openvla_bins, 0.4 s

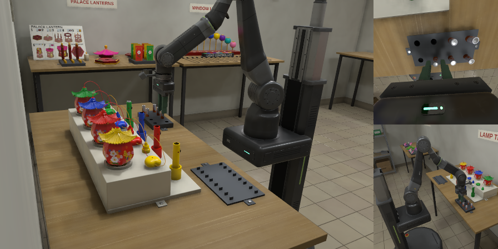R -101 -63 1332, -5 94 34, -45 -33 83, 24. Base. Camera 460, 5 -94 -34

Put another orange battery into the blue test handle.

128 130 128 128 128 127 1 128 128 128
